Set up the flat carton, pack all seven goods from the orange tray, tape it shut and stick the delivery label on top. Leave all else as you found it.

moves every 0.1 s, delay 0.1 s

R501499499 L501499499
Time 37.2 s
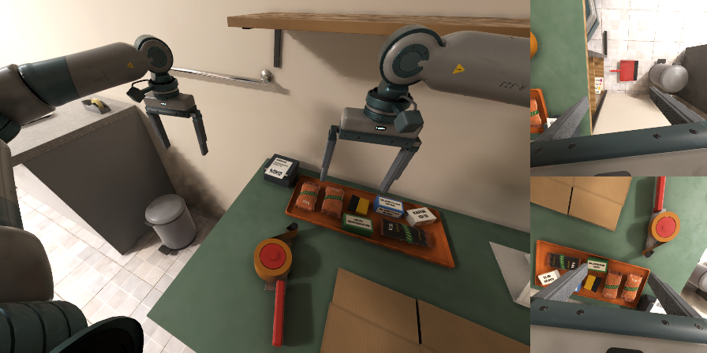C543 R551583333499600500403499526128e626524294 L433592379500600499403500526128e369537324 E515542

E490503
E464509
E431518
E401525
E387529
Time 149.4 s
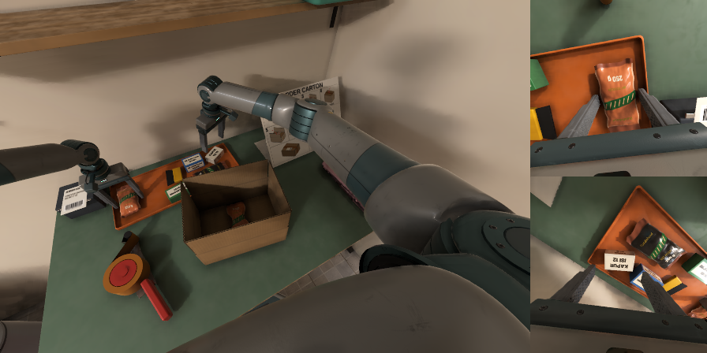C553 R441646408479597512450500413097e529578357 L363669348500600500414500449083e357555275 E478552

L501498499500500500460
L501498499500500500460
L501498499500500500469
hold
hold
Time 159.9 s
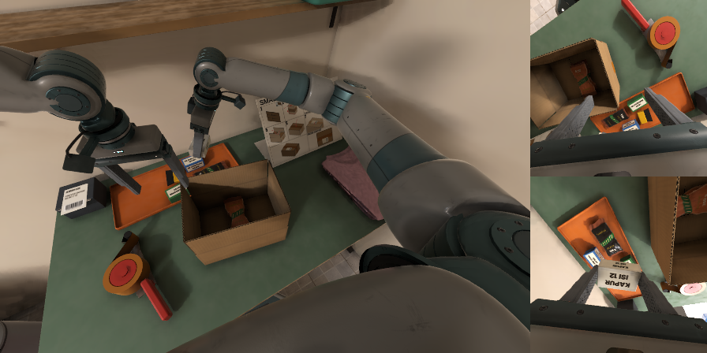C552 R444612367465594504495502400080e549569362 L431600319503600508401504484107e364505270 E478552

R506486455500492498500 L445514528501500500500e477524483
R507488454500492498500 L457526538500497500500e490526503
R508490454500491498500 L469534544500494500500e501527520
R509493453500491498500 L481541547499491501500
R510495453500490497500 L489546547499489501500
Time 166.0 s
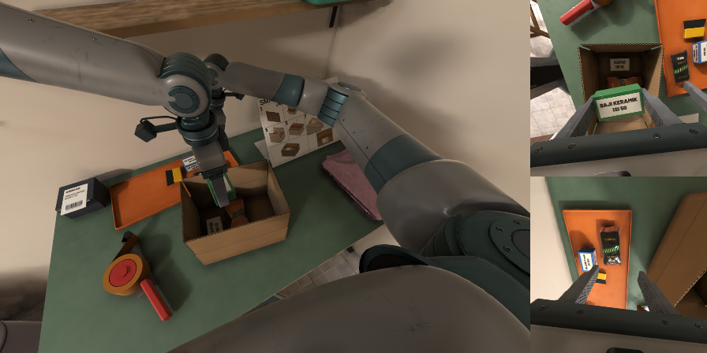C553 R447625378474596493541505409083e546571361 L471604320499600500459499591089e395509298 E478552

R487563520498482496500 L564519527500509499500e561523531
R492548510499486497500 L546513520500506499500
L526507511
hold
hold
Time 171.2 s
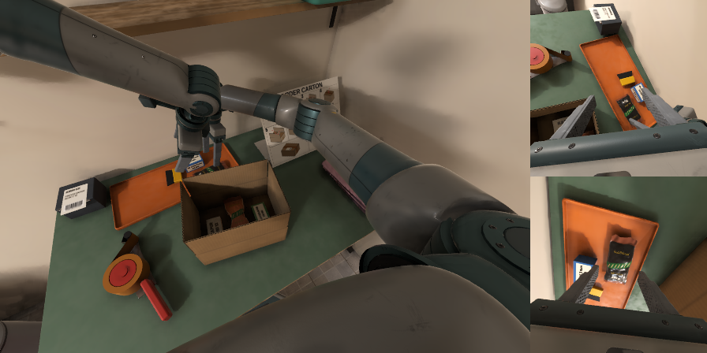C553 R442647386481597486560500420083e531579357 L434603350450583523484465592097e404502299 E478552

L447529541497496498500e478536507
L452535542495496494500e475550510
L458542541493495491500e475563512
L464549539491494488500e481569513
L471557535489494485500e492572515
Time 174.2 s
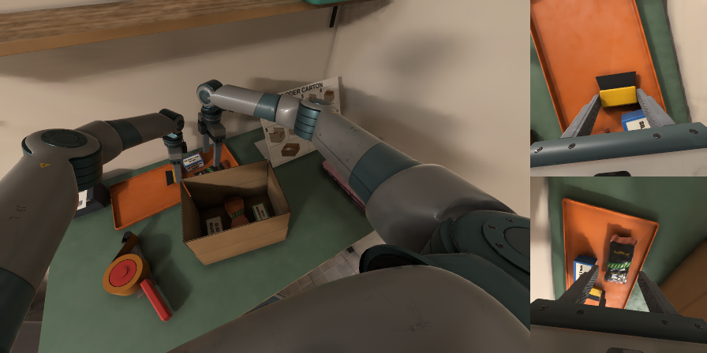C553 R442647386481597486560500420083e532579357 L402668381478597490460501592076e404568309 E478552

hold
L501491498501500500493
L502478497500500500504
L503461497502502501500
L505448495504504502500e478457495
L510440492506507503500e474447493
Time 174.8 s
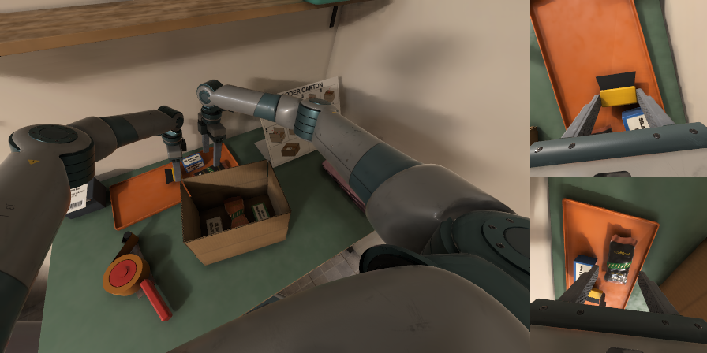C553 R442647386481597486560500420083e532579357 L402663380478597491461500592074e401563309 E478552

L517437488507507503500e477442490
L524436483506507503500
L529438479505506503500
L532440475504505503500
L534443473504505502500
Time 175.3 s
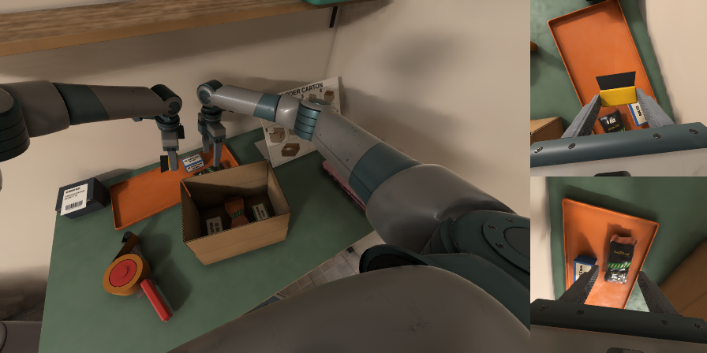C553 R442647386481597486560500420083e532579357 L408642377473596501469490595075e391540305 E478552

L536445470503504502500e499457490
L538448466502504501500e503458491
L540452462501503501500e506461492
L541456459501503501500e508463492
L542462455500502500500e509467493
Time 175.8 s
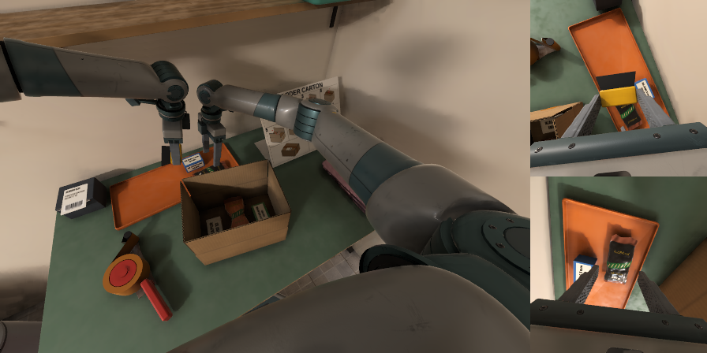C553 R442647386481597486560500420083e531579357 L423618365471595509476484596075e390521300 E478552

L543468451498501500500e512471495
L543476446497500499500e512477497
L542483443495499499500e513483499
L541493440494497498500e513490502
L539502437492496497500e512498505
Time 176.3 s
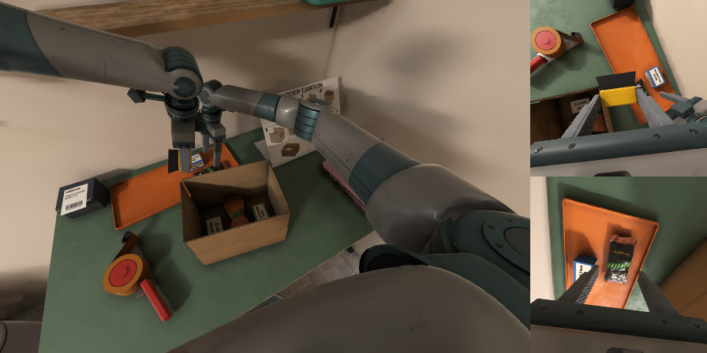C553 R442647386481597486560500420083e531579357 L440606346471595509478484596075e394509297 E478552

L537510436491495496500e511504507
L536517435489494495500e510510510
L530517445490495496500
L519512464493496497500
L510506482
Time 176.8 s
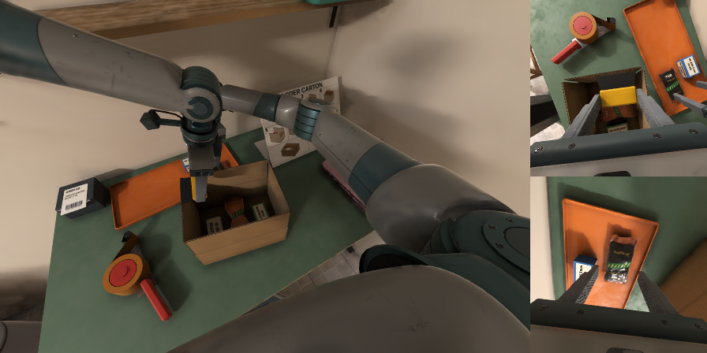C553 R442647386481597486560500420083e531579357 L453608324475597498472495596075e398508299 E478552

hold
hold
hold
hold
hold
R492520494500503500500 L500521499
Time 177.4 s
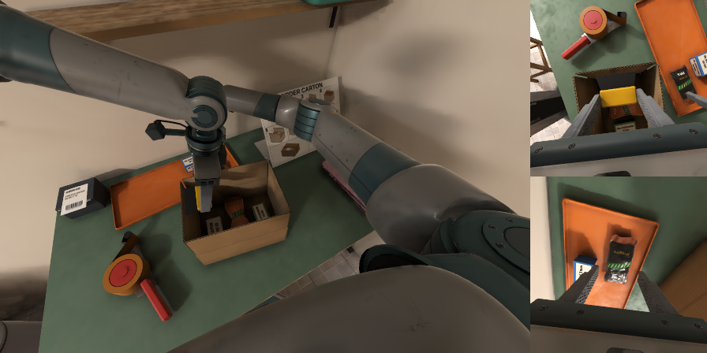C553 R442647386481597486560500420083e531579357 L457611318477597493469500595075e399510300 E478552

R485540490500505500500 L500543499
R485554489500505500500 L500562499e506542518
R491554494e484525488 L500568500e507546519
R497541496 L500569500e508548517
R500527498 L501569499e509551516
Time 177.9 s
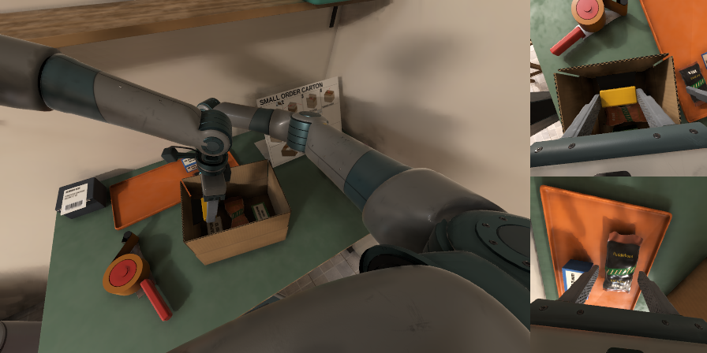C553 R438663384480597486556499417083e527586354 L457630318477597492469500595075e401520305 E478552

L501569499e509551514
R500505498501500500460 L501566499
R500501499500500500460 L500553499
R500500499500500500464 L500536499
L500519499
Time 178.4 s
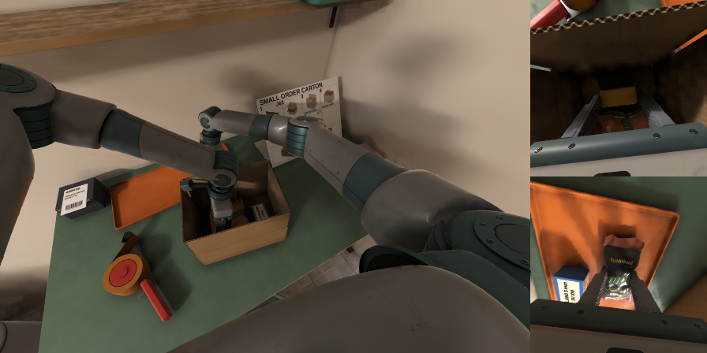C553 R438668383480597486556500417040e526589353 L457655318477597492469500595075e405540311 E478552

L500509499501500500520
hold
R500499499500500500495 L500500499500500500500
hold
R500498499
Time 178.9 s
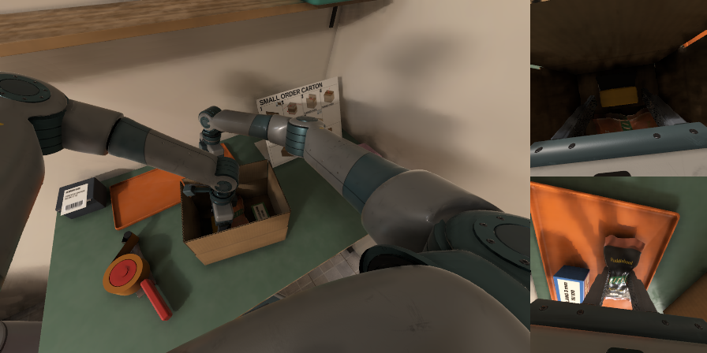C553 R438668384480597486556500417038e525589353 L457659318477597493469500595095e405544311 E478552

R501489499
R501480499501500500500 L500496499
R502474500504496500500 L500477499
R503474501507492499500 L500454498
R506476502510489499500 L500436498e490454490
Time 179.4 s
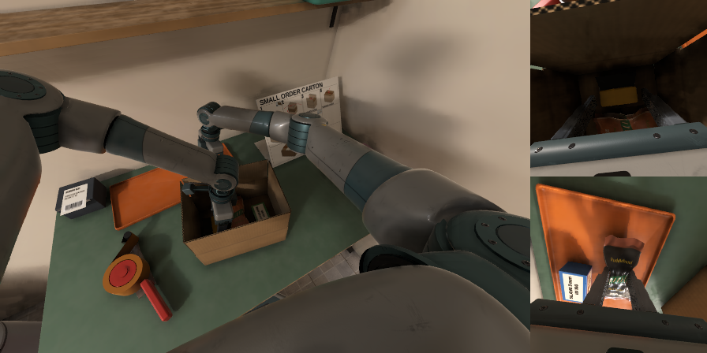C553 R438663384480597488557501418038e527587353 L457656318477597492469500595095e405543311 E478552

R507478503511487499500 L500429498e489448487
R509479503511487498500 L500427498e491448485
R511478504510487497500 L500427499e491450483
R513475505511487497500 L498430499e490455482
R516472504511486496500 L495435501500499500500e486459480
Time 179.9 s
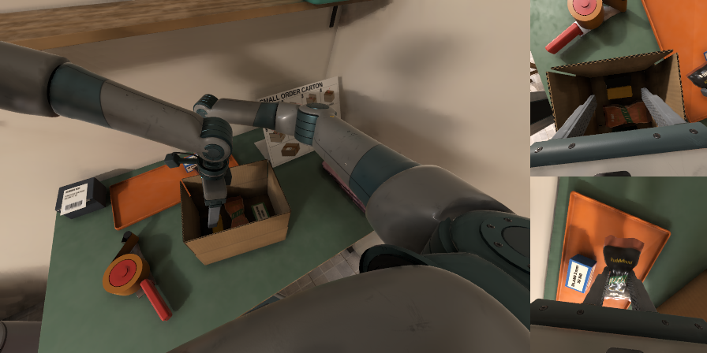C553 R441655385483599498569510428037e532581357 L457631318477597493469500595095e401523306 E478552

R518469504511487496500 L488447504505494499500
R520466503510487495500 L482460508510488497500
R522465503510487495500 L475473512513483496500
R523462502510487494500 L470481516515481495507
R524460501509487494500 L468485518516480494500
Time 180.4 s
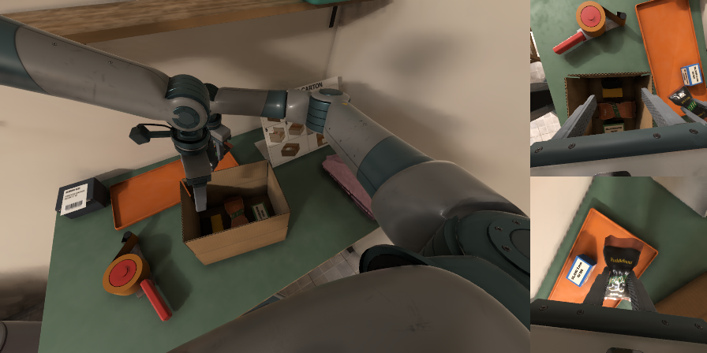C553 R449642388488599512583516446037e538574360 L451610321480598500457491590095e393509297 E478552

R526458499508487493500 L468488520516480494500
R528457496507487493500 L469489521516480493500
R528457493506487493500e518469505 L470490522516480493500e467500473
R529457492505487492500 L470492523515480492500e468502474
R528457489504487492500 L471493525515480492500
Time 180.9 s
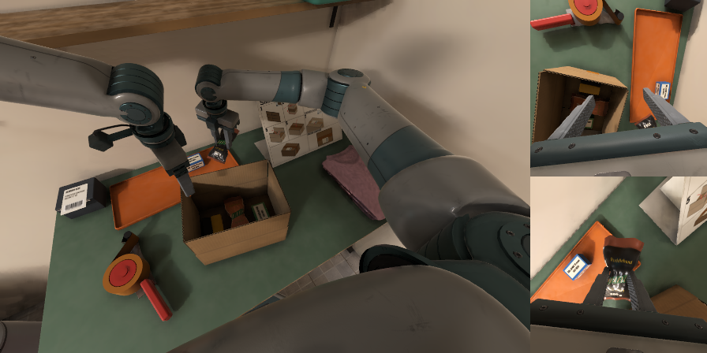C553 R459626387494598521592514464037e547563363 L438605330487598517433479571102e378506285 E478552

R528458485503487493500 L472495527515480491500
R526459480501487493500 L472497529514480491500
R525461476499487493500 L473499532513480490500
R523463471497487493500 L475501535513479490500
R522466467496486493500 L476504538512479490500e485521494
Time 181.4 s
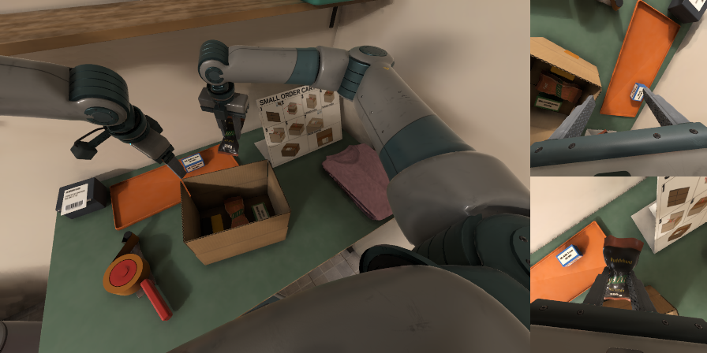C553 R470611381499597523598506482037e555551363 L427605342492594532414477545102e367510276 E478552

R521469463494486493500 L478507541511478489500e489522499
R518475458492487494500 L480511545509478489500e494523505
R514480454490487495500 L483514548508478489500
R510487451489487496500e499489499 L486520551506477489500
R507492450488487496500e499484499 L489525554504477489500
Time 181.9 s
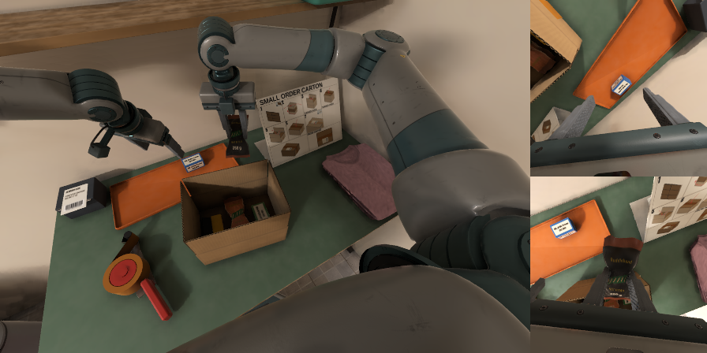C553 R477600366503599515600497501037e559544363 L418608360494591542402487514102e363518276 E478552

R505497448487488497500e496487499 L492530555502476489500
R502501447486489498500e494496500 L495535556500476490500
R499507447485490498500 L498540554497476491500
R497512448484491499500 L501544552495476493500
R495517449484491499500 L503548546493476494500
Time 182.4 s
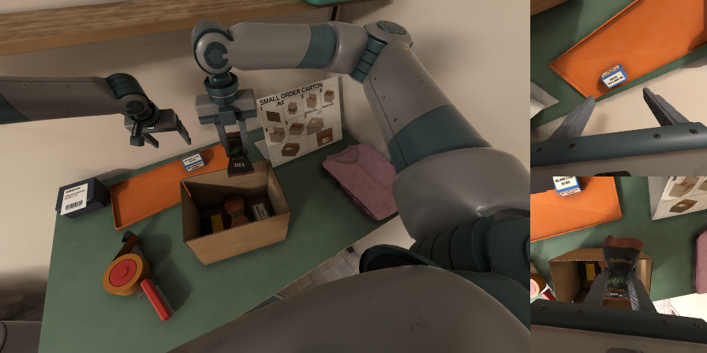C553 R478600346505600499598495517037e557541363 L415622382494592539402501481102e370531288 E478552

R493520450485491500500 L504551539491477496500
R492522451486492500500 L504553529490477497500e557546541
R492523455487493500500 L504551519489478499500
R494517467490495500500 L504537510492484500500
R496509481 L503520503
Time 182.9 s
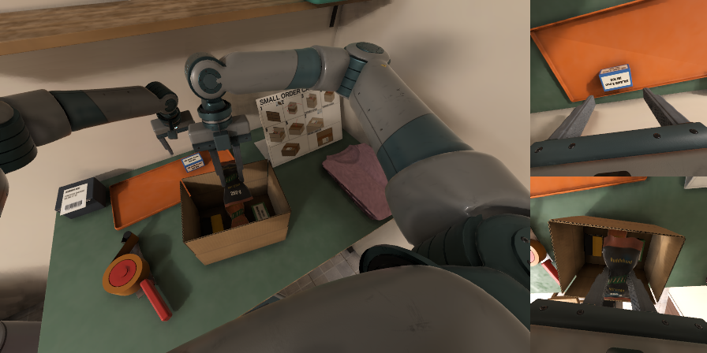C553 R476609327507598480596499529037e552550363 L416642396488597523413501451102e389548304 E478552

L502507499499497500500
hold
hold
hold
hold
hold
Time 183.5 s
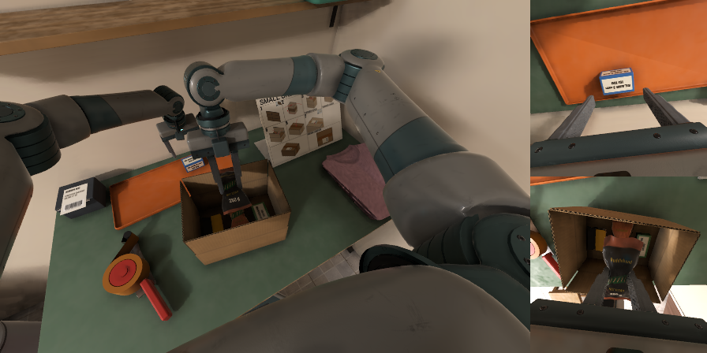C553 R475611324508597477595500531037e550553363 L416646396487597520415500447102e395552307 E478552

hold
hold
R500517499 L501519499
R500535499e502521499 L502539499
R500551499e502531498 L502554498
R500556499e502533497 L501553499
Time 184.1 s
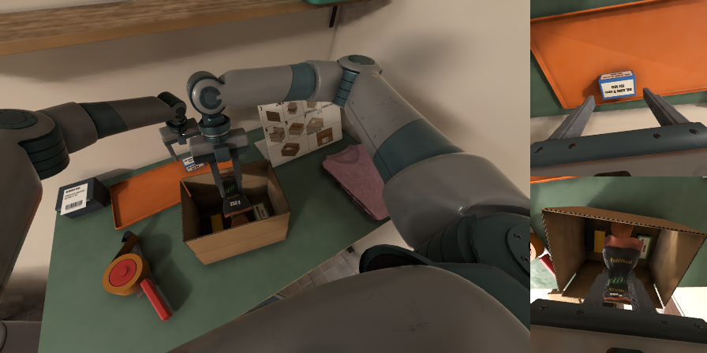C553 R475617324508597477595500531037e550556363 L416653396487597520415500447102e396556308 E478552

R500558499501499501500 L500541498
R500558498 L501526498
R500557498 L501513498
R500555498 L500505499501499500477
R500545499
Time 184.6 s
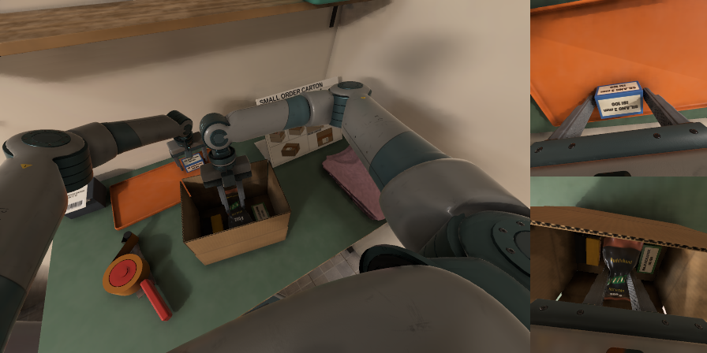C553 R475639324508597477595500531037e551570361 L417667396487597520415500447102e400567308 E478552

R500531499
R500517499 L500499498500500500500
R500508499500500500540 L500498498
R500503499500500500540 L500490498500500500494
R500500499500500500540 L500481498
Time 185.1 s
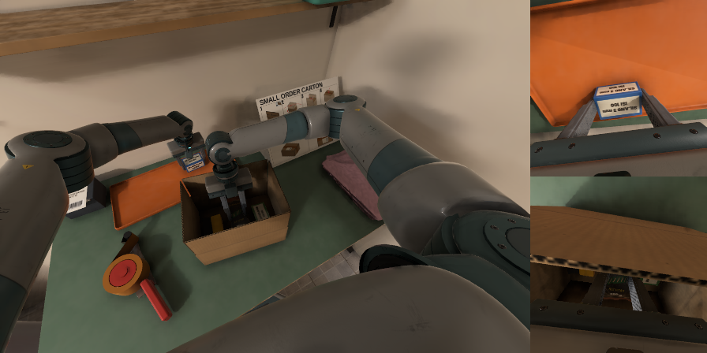C553 R475652324507597477595500531055e551578360 L417667396487597520416500446083e400567308 E478552

L500478499
R500496499 L500482499
R500480499
R500461499 L500492499500501500500
R500446499e498467507 L503483497502508499500e491488498
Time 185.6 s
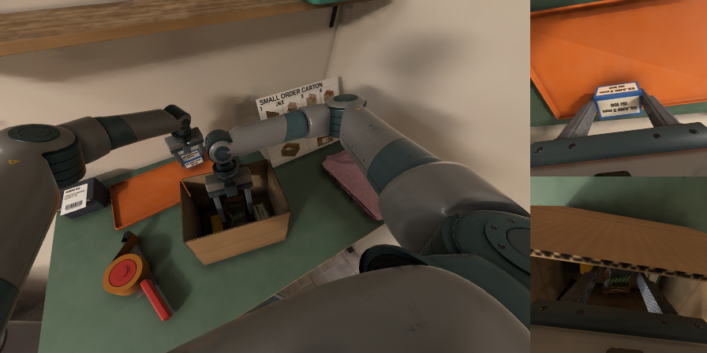C553 R475649324507597477595500531080e551577360 L416661396487597520416500446083e398563308 E478552

R500440498 L506469496504515498500e480479494
R500437498 L510457492505521498500e470470487
R501437499 L515451489506524498500e469468486
R503439502e500475503 L520449484506525498500e470467484
R508444507500501500500e506466502 L525448481506525499500
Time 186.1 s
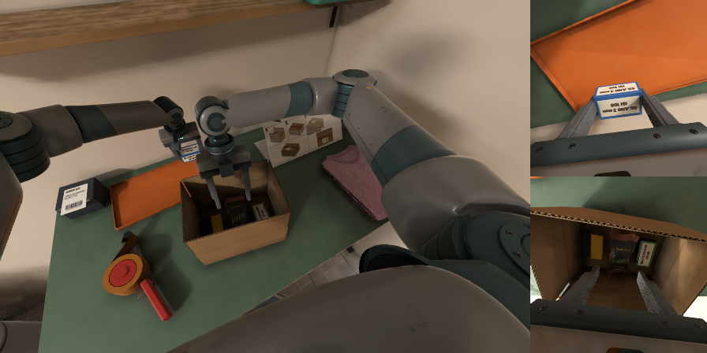C553 R475626324507597478595500531080e551563363 L420648394494596528406504467083e390554304 E478552

R516453518503506501500 L530449476505525499500
R525462532507513503500 L534449472505525500500
R533473544509517504500 L538451468504525501500
R537480555509518504460 L541452466504525501500
R540486561508517504460 L544455463504525502500
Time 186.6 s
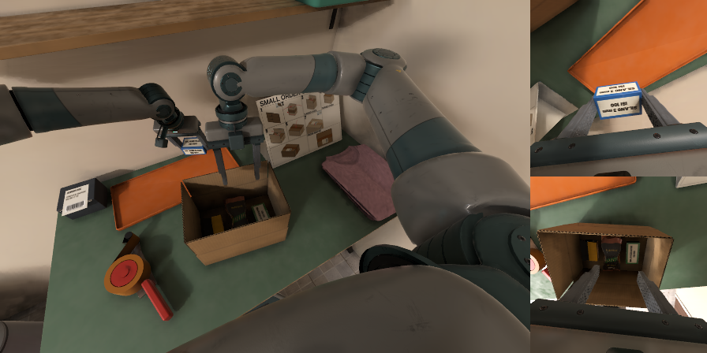C553 R483610335501599484598502519080e562553363 L433630385505593536400505501083e379541297 E478552

R542493563508516503460 L546459461503525502500
R544501561508516503460 L547463459502525502500e500476494
R547510557507516502465e554504484 L548467457501526503500
R550521548506515501500 L549472456501526503500
R552532538505515499500 L550475456500526504500
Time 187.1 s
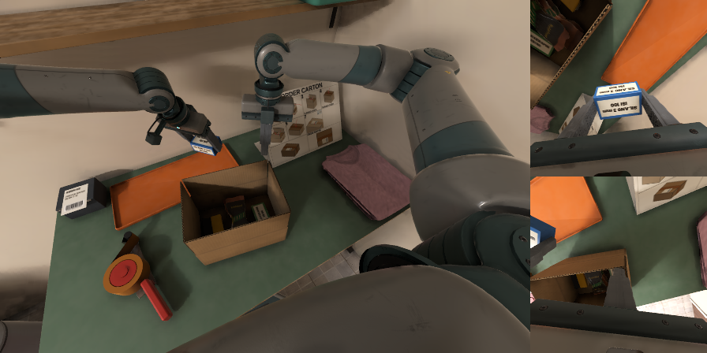C553 R499609359494600494600506497000e585551358 L451613370515592536407501536083e377529293 E478552

R550544522505514498500 L549480456499525504500
R544554507504513497500 L548485456499525504500e517487508
R530558489503512496500 L547489456498525504500e520489510
R515557477501511494500 L546493457497526504500e522491512
R504541477 L544498458496525504500e524495514
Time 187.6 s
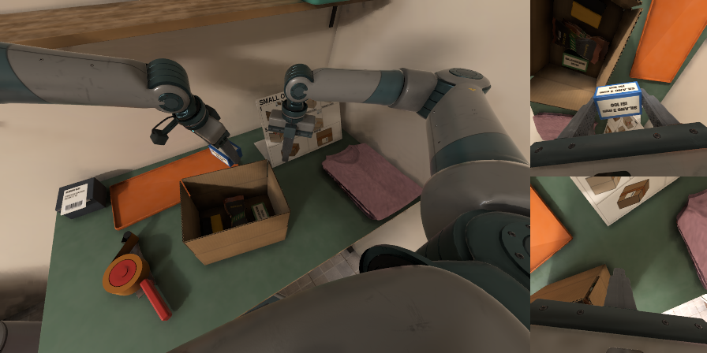C553 R516628365497600499598503478000e601558351 L470606353521593530424496565083e381522295 E478552

R500522485500504497500 L542501459496525504500
L541504461496525504500
R500501497 L540507461495525504500
L538509463494525504500
L534510467494524503500
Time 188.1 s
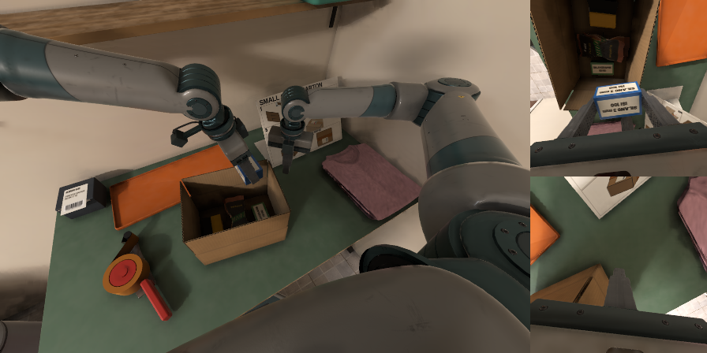C553 R517636361500600500596500473000e601563351 L487608338523596516452497588083e392521301 E478552

L523508476496517502500
L512505486
hold
hold
hold
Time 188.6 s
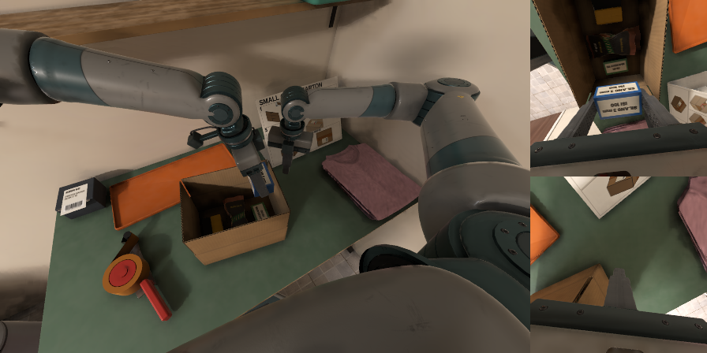C553 R517636361500600499596500473000e600563351 L494611331523597508468500595083e399523306 E478552

hold
hold
L500520499e503511504
L500541498500501500500e505524508
L500559498e506537511
L500565498e506544511
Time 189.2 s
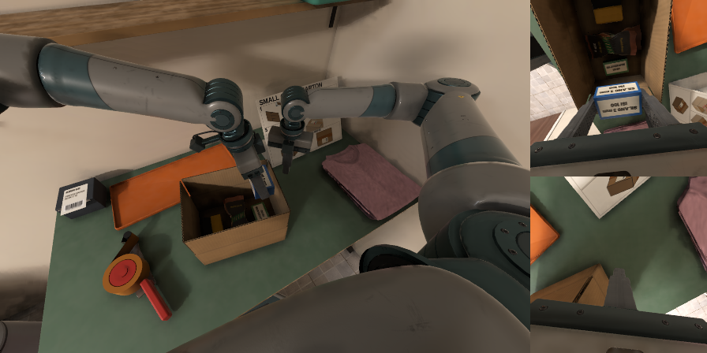C552 R517636361500600500596500473000e600563351 L495616331523597508469500595083e400526307 E478552

L499567498e507547510
L500567497e506548508
L500567497e508547507
L500565497
L499551498
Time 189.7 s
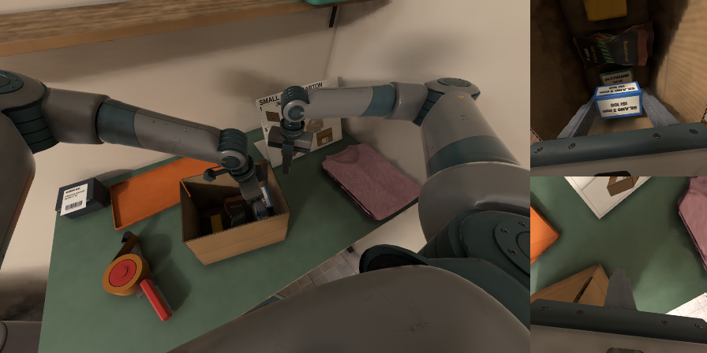C553 R517636361500600500596500473000e600563351 L495642330523597507469500595083e403544311 E478552

L499535498
L499518498
L500508498500500500516
L500503498
hold
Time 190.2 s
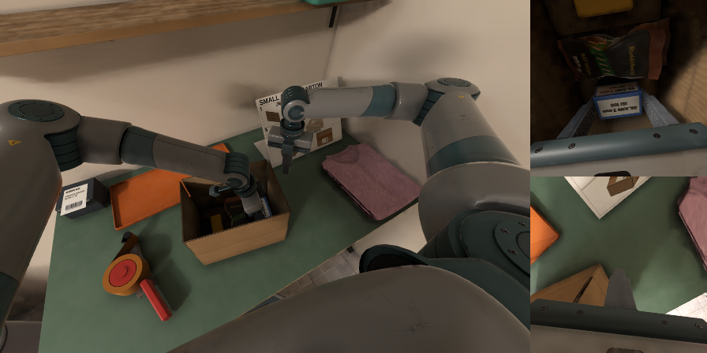C553 R517636361500600500596500473000e600563351 L495657330523597507469500595083e404554311 E478552

hold
hold
hold
L499495499
L500477499
L500456499
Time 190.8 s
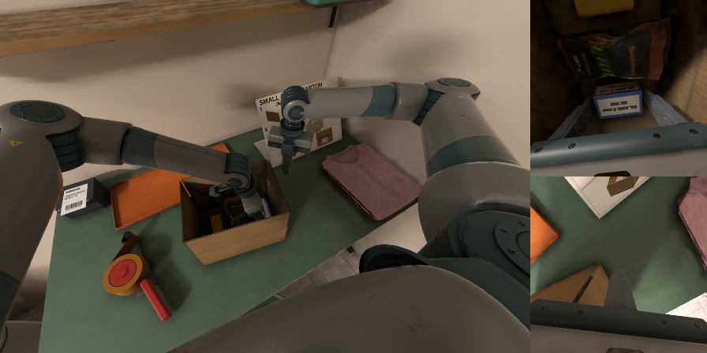C553 R517636361500600500596500473000e600563351 L495657330523597507469500595099e404555311 E478552

L500439499e495456497
L499432498
L499429498
L499429498
L495432499
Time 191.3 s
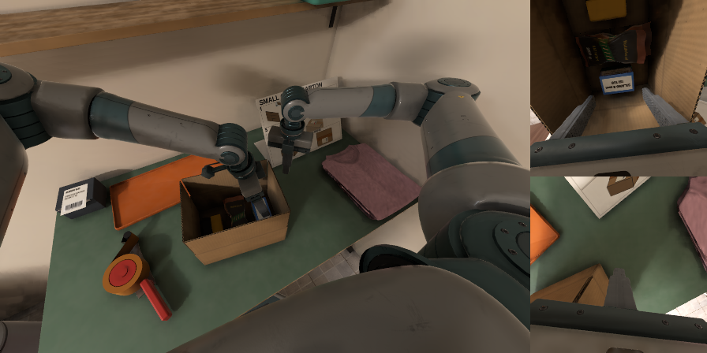C553 R517636361500600499596500473000e600563351 L495633330523597508469500595099e402539310 E478552

L489436499e486461486
L475446500500496496500e467471478
L460457501500491493500
L446468501499487490500
L436476500498486489460
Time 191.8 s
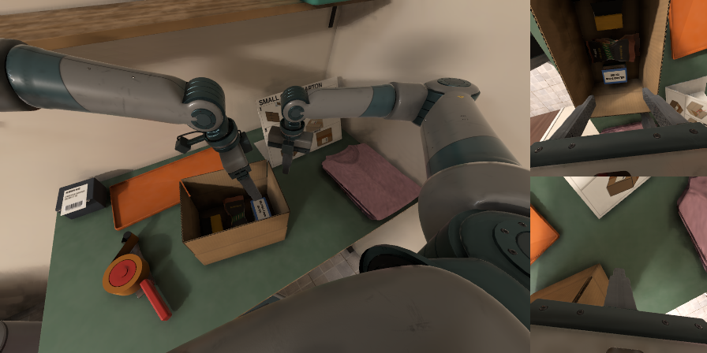C553 R517637361500600499596500473000e600563351 L486611331527596509464501593099e392524303 E478552

L431482499498486489460
L429487498497486490460e429516443
L429492497496486490460e436517441
L428497497495486491460e443519441
L428504497493486491471e450523443
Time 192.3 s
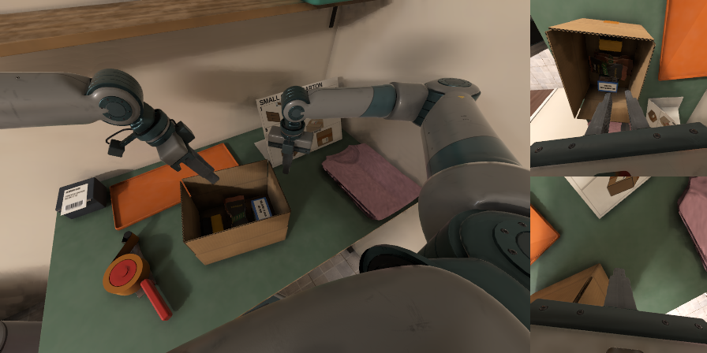C553 R517636361500600500596500473000e601563351 L460605331539591512447511584018e364528282 E478552

L428510497492485492500e458526447
L429519497490485493500e466527453
L432525498490485494500e473526459
L435533498488485496500
L438539498488485497500
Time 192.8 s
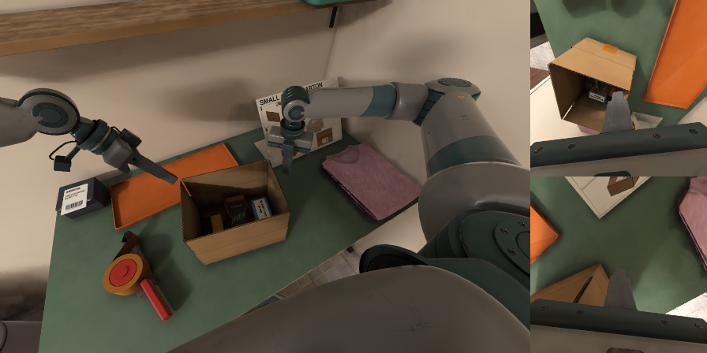C552 R517636361500600500596500473000e601563351 L432611331546588510434527570000e347538261 E478552

L441545497487485498500
L444549497487484499500
L446552496486485500500e497522494
L449554494486485501500
L450554492486485502500
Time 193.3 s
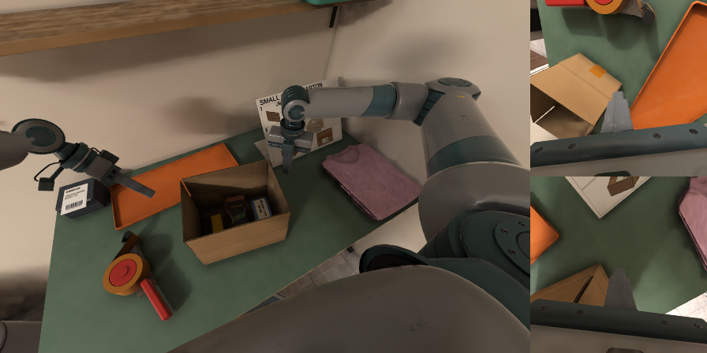C552 R517636361500600500596500473000e601563351 L408629330547588503422540548000e343548252 E478552

L453552491487486502500
L466537492491490502500
L480521495
hold
hold
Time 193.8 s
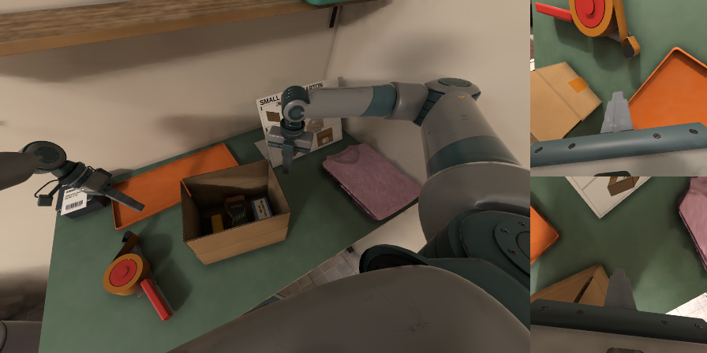C552 R517636361500600500596500473000e601563351 L394646327546589498416545531000e343556251 E478552

hold
L501499499
hold
hold
B497495505
B493487513
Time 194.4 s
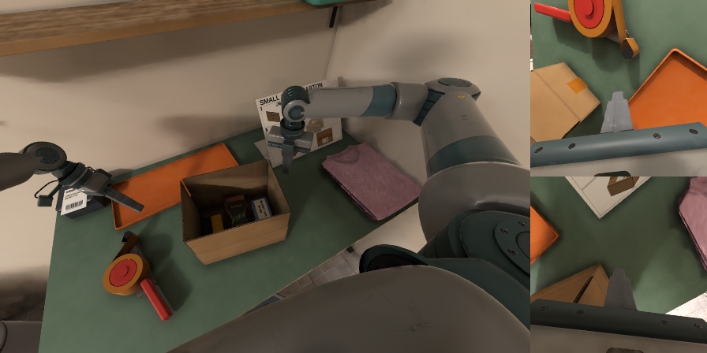C552 R517636361500600500596500473000e601563351 L394646327546589498416544530000e342556251 E478552

B488478523
B483469532
B478461540
B475454547
B473448553
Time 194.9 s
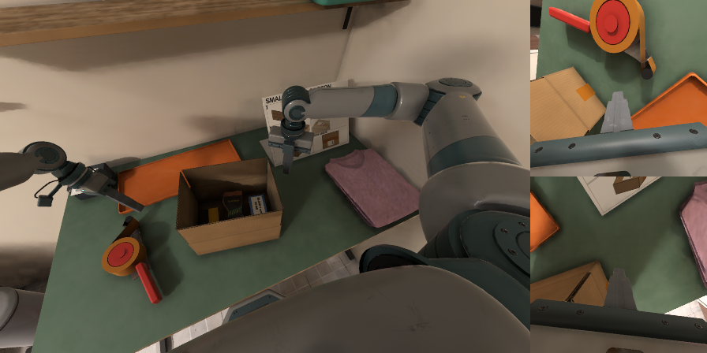C552 R518636361500600500596500473000e602563350 L394646327546589498416544530000e341556254 E478552

B471443558
B470441562
B469439563
B469439563
B469441561
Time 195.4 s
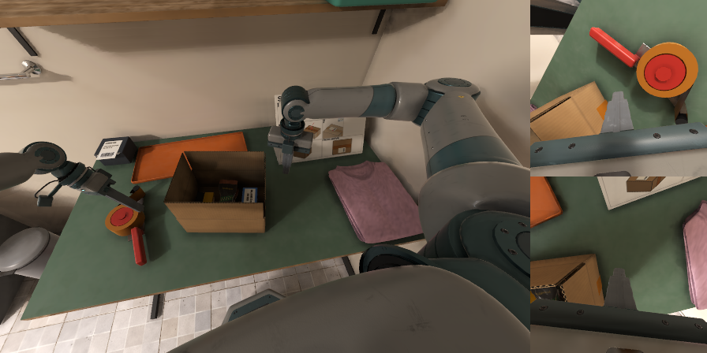C552 R517636361500600500596500473000e601563351 L394646327546589498416544530000e342556251 E478552

B471444558
B473448553
B476454547
B479462540
B483470532
